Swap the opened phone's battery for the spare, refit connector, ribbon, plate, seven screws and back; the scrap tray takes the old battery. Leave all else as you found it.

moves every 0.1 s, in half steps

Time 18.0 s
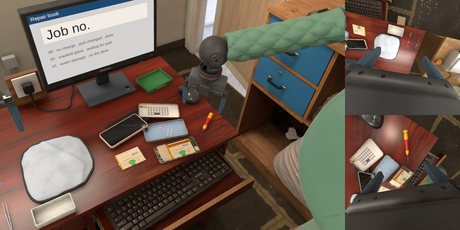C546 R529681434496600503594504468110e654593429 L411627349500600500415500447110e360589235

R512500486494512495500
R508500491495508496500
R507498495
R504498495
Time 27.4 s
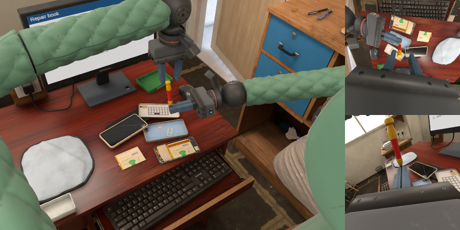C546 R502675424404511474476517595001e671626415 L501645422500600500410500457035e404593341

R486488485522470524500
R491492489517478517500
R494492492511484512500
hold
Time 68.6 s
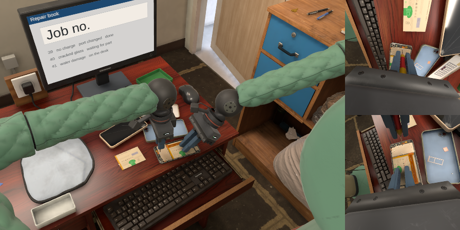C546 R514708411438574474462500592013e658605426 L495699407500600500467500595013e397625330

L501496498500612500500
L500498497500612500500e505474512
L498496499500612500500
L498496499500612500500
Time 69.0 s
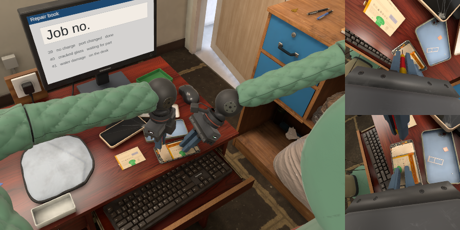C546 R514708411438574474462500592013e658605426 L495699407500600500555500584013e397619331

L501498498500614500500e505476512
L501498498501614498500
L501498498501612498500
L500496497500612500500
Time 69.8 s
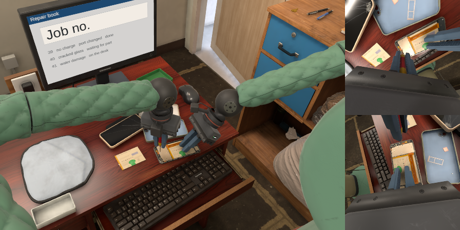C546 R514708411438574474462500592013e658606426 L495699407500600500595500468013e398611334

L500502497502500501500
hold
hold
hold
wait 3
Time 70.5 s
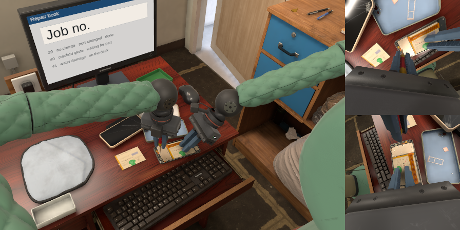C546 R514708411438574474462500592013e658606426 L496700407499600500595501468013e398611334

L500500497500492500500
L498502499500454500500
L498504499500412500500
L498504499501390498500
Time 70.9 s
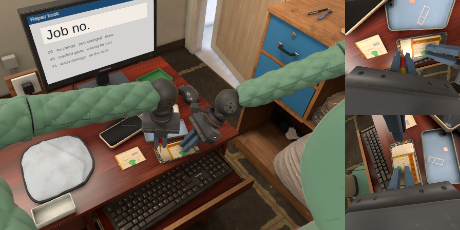C546 R514708411438574475462500592013e658606426 L495700407499600500600501509013e398613334

L498504499501388498500e502534494
L500504497500384500500
L500504497502386501500
L500504497502388501500e502536494
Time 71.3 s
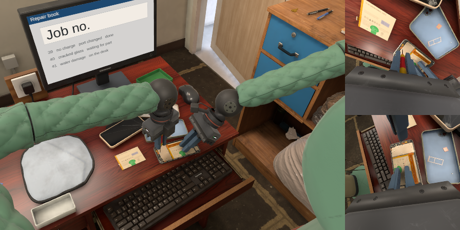C546 R514708411438574475462500592013e658605426 L495700407499600500569501572013e398619332

L500504497501386498500
L500504497501386498500e504538493
L500504497501384498500
L500504497500386500500e505536494
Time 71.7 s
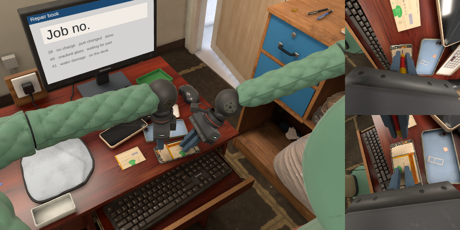C546 R514708411438574475462500592013e658605426 L495700407499600500493499600013e398625330

L500504497501388498500
L500504497501386498500
L500504497501386498500e507540492
L500504497501386498500
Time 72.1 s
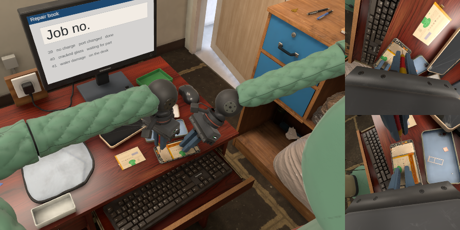C546 R514708411438574475462500592013e658605426 L495700407499600501416499555013e398632328

L500504497501386498500
L500504497501386498500e512546492
L500504497498384499500
L501504498498384499500
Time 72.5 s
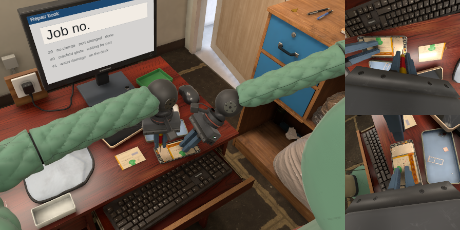C546 R514708411438574475462500592013e658605426 L495700407499600500403499475013e399640326

L501504498501382498500e516548490
L500504497503380500500
L500504497501380498500
L500502497500394500500e518546492
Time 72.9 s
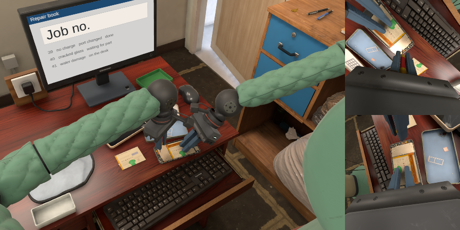C546 R514708411438574475462500592013e658605426 L496700407499600500455500411013e402650323

L500492497500436500500
L500484497
hold
hold
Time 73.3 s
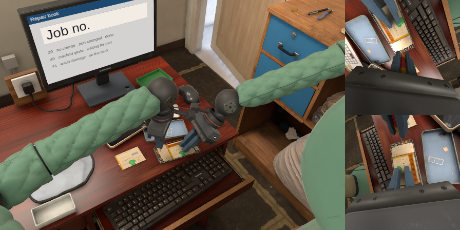C546 R514708411438574474462500592013e658605426 L496698407499600500471500404013e403652322

L501496498
hold
hold
L497494497500522500500
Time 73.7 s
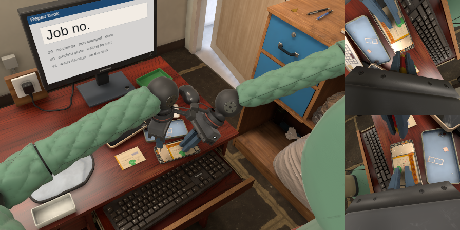C546 R514708411438574474462500592013e658605426 L496698407499600500470500405013e403652323

L495490496500550500500
L491486495500578500500
L485486493498600499500e480456504
L477486490498610499500e473446501
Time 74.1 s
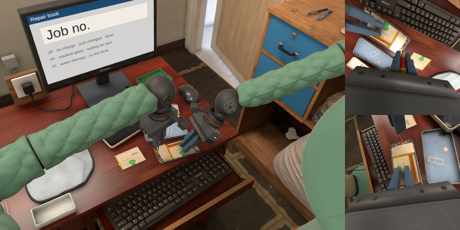C546 R514708411438574474462500592013e658605426 L493696406499600500420500439013e400645323

L469488487500612500500
L466490484500610500500
R500506497 L462492483500608500500
R501496496 L459494483500608500500e473458485
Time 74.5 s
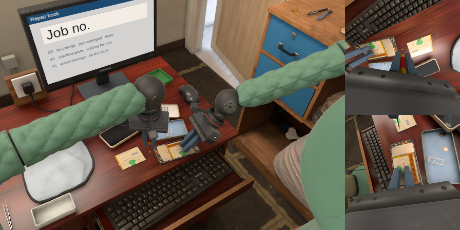C546 R514708411438574474462500592013e658605426 L487694404500600501400500505013e393636320

R501480496501500498487 L456494483499608502500
R498464499503500497500 L453494481499608502500
R496456499504498493500 L452498479500606500500
R474466493506496490500 L450498478500610500500
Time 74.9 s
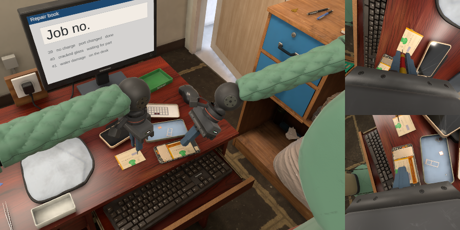C546 R514702412440576475461500592000e659602426 L477694401500600500433499574013e386628314

R451484487509494484500e419476539 L450502478500610500500e475470473
R438498483510492482500e395476544 L452504482499606502500e477466478
R435500483510492482500e390480542 L453504484500606503500e478472476
R436502482511492481500e385482538 L460506476511602518500e481470479
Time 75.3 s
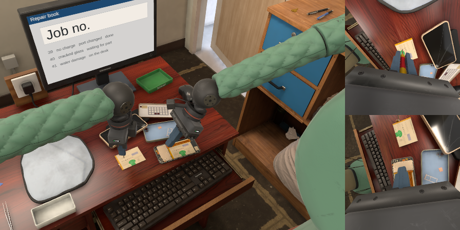C546 R500701409452585478456499590000e641597434 L466696396498600501515499599013e380620308

R438498483513492482500 L470506471530590536500
R439496482512494484500 L478510468539574552500
R445496484509494484500 L486512470544556559500
R448498487507494485500e399486516 L492516472549542563500e511494520
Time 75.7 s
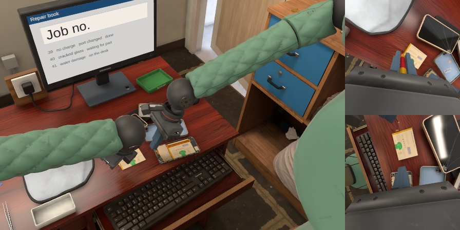C546 R488701406464592482451498587000e620593439 L462698390470588537563490577013e377614304

R449500488509494487500e400484512 L494520476549532566500e523500541
R452500488509494487500 L494524479549522566500e534516556
R446498486510494485500 L497526482545516558500
R439496485512494484500 L499526486539510547500
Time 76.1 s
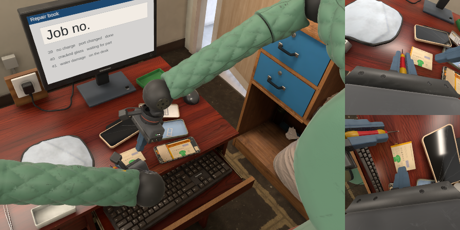C546 R477701403475596487447497585000e600589441 L461704386447552567578498563013e383617314

R436496482510494482500 L498518490526506531500
R436496485510494482500e384490490 L500506494
R436496485510492482500e386490486
R438496483510492482500e387496481 L500498497500500500500
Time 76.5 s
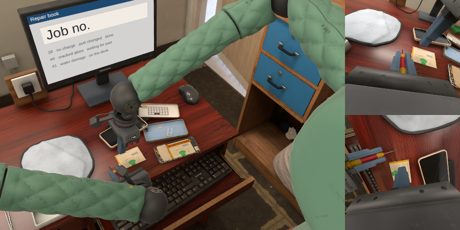C546 R463701401488599493442499582000e577585439 L460706386444541572579500562013e386621318

R439500482512492484500e386496476
R439504482512492484500e387500471 L501498498
R456512481509494487500e410514475
R484524478505498491500
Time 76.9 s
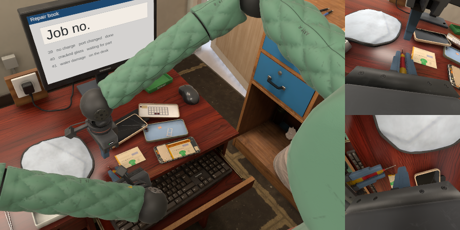C546 R453702397499600499439500579000e557583434 L460706386444541572579500561013e387621318

R506530481
R512524486
R511514491
hold
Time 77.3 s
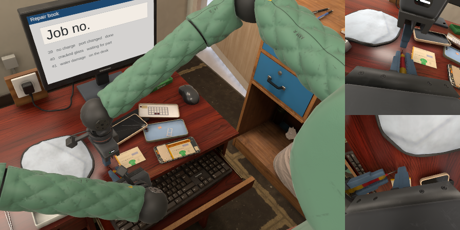C546 R454708394500600500439500579000e554586433 L460706386444541572579500562013e387621318

hold
hold
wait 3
L503498500
R504498501 L504498501
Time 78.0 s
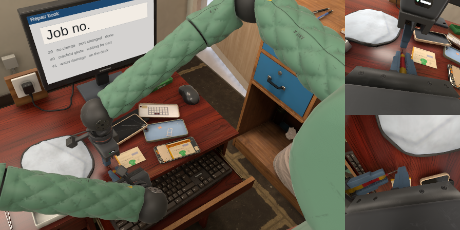C546 R454708394500600500439500579000e554586433 L460706386444541572579500562013e387621318

hold
L504498501
hold
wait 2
L500500497
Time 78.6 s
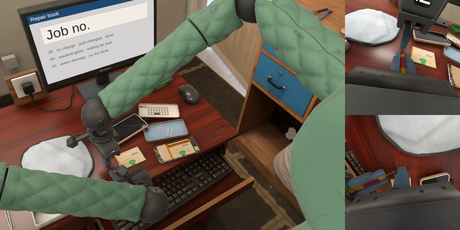C546 R454708395500600500439500579000e554586433 L461706386444541572579500562013e387621318

L501504496
R503502497 L501504496
R502508494502498501500
R502510494
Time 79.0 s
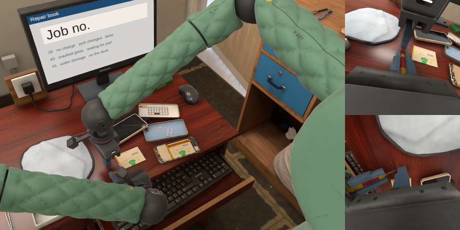C546 R454709394500600500438500579000e554587433 L461707385444541572579500562013e387622318

R503506497500500500500
hold
hold
hold
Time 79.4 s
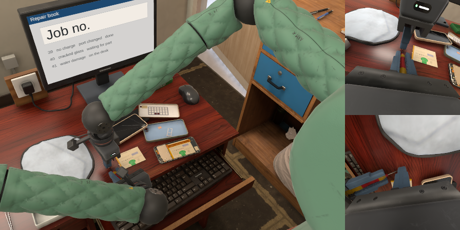C546 R454710394500600500438500579000e554588433 L461707385444541572579500562013e387622318

R501500498
hold
hold
hold
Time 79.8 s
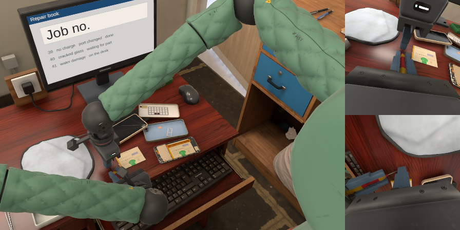C546 R454710394500600500438500579000e554588433 L461707385444541572579500562013e387622318

R503502497
hold
hold
hold
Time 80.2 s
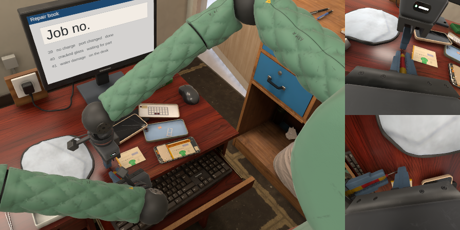C546 R454710394500600500438500579000e554588433 L461707385444541572579500562013e387622318

hold
L504496498
L507496495
R503502500 L508494491
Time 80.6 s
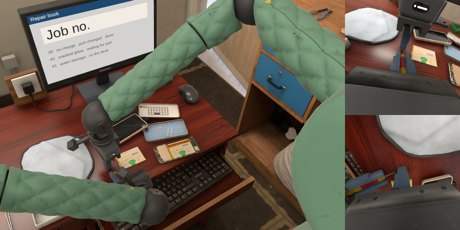C546 R454710394500600500438500579000e554588433 L461707385444541572579500562013e387622318

L509492489
R501500498
hold
R501498498
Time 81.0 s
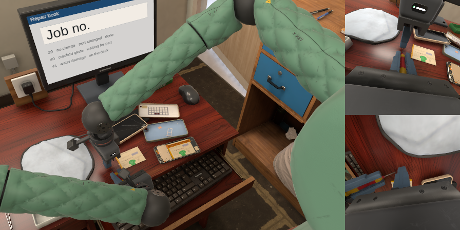C546 R454710394500600500438500579000e554588433 L462706384444541572579500562013e387622318

R503494500
R500484503
R497476503
R499480502
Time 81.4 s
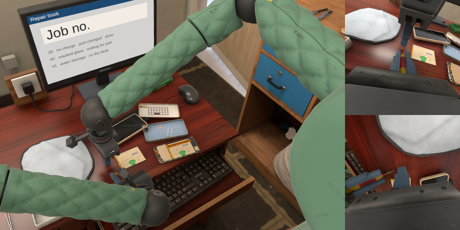C546 R454708394500600500438500579000e554587433 L462706384444541572579500562013e387622318

hold
hold
hold
R492476512e494496498
R493458526497500503513e513488503
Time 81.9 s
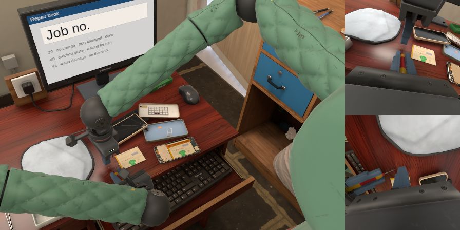C546 R453707395500600500438500579000e554585433 L462706384444541572579500562013e387622318

R531460532494506513500e570496520
R580476532488510524500e637516537
R607486532482512530500e674526537
R613492528481512531500e679530525 L506494500
